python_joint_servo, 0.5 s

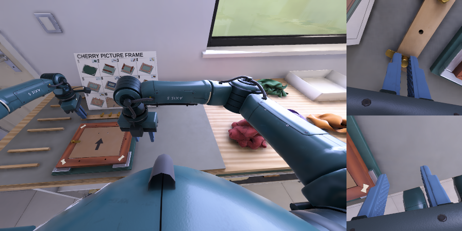R joints 80 1 -84 98 -99 98 101, 343 85 944, 0 0 -100, -9 -100 0, 46. L joints 80 48 -94 51 -88 77 -72, 562 451 858, 0 0 -100, -97 -26 0, 10. Torso joints 395. Base. Head -4 48. Camera 108 -5 1321, 67 -5 -74, -7 -100 0
right.servo_j([1.391, 0.011, -1.460, 1.707, -1.731, 1.703, 1.770])
right.gripper.move(0.046)
left.servo_j([1.403, 0.835, -1.644, 0.884, -1.532, 1.349, -1.260])
left.gripper.move(0.010)
torso.move(0.395)
base.move(0.000, 0.000, 0.000)
head.move(-0.068, 0.834)

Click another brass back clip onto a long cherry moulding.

right.servo_j([1.391, 0.011, -1.461, 1.706, -1.731, 1.703, 1.770])
left.servo_j([1.486, 0.900, -1.634, 1.027, -1.548, 1.434, -0.873])
left.gripper.move(0.000)
